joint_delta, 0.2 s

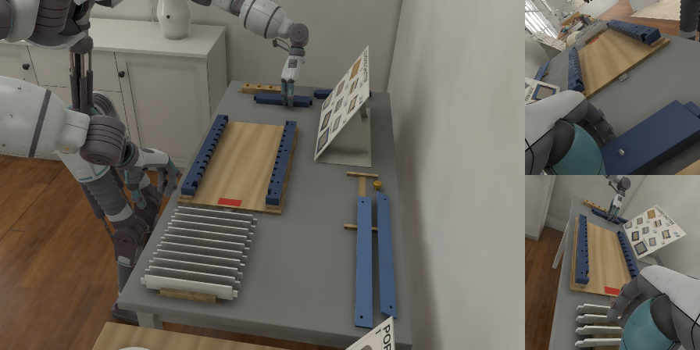R joints 73 106 -91 126 116 -40 -62, 339 -453 991, 0 -1 -100, 48 88 -1, 50, tips 22 23 153, 30 93 155, 6 93 154. L joints 49 63 -58 80 111 -68 -92, 574 445 824, 1 0 -100, 2 100 0, 51, tips 22 -22 153, 30 -92 155, 6 -93 154. Torso joints 556. Base. Camera 757 -1329 1736, -13 80 -59, 99 16 0

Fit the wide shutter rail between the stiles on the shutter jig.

R500500500500500500500499t500500500i500500500m500501500 L500501500501500500501484t503464491i500524494m500512497
